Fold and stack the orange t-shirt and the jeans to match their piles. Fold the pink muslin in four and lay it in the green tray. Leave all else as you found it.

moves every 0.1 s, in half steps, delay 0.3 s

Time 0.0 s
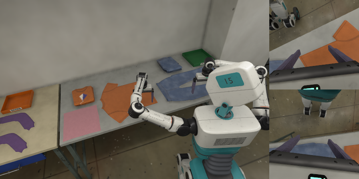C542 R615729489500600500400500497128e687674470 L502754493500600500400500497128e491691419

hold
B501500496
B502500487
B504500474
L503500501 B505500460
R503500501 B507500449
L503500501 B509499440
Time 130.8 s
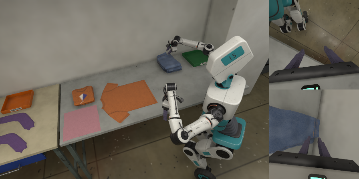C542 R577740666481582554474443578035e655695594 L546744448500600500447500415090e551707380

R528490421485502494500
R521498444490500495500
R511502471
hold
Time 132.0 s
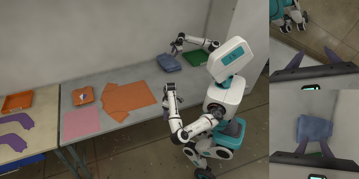C542 R585735641487591539472459587051e664690594 L546744448500600500447500415090e551707380

R538510407479526501500
R537510405479526501500
R537510405477528501500
R537512405477528501500
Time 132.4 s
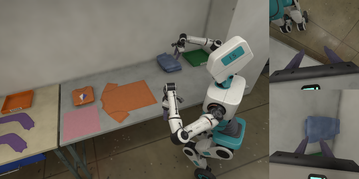C542 R591736628490594532485467593051e669689594 L546744448500600500447500415090e551707380

R535512405479528501500e525496500
R535512405483528500496
R535514405485530499500
R535516405487530498493
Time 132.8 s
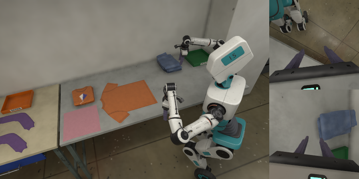C542 R600739605494598517507483598051e677689595 L546744448500600500447500415090e551707380

R535516405489530498500
R534516404489530498497
R534518404487530500500e511492494
R532520409489530499500e511488494
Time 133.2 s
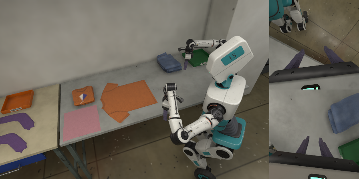C542 R607742584497600509529492595044e681689595 L546744448500600500447500415090e551707380

R526516428491524499500
R516510448493516498500
R507506472
R503502490496502499500
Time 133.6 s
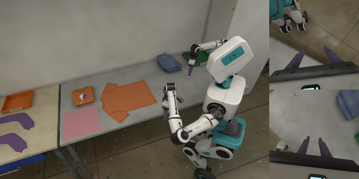C542 R615746565499600503549498587041e683687594 L546744448500600500447500415090e551707380

hold
hold
hold
B500500505
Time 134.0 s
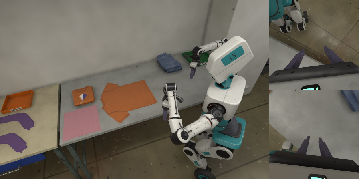C542 R616747559500600500554500584041e683687594 L546744448500600500447500415090e551707380

B500500514
B501500524
R497500499 B502500533
L499500498 B502500542
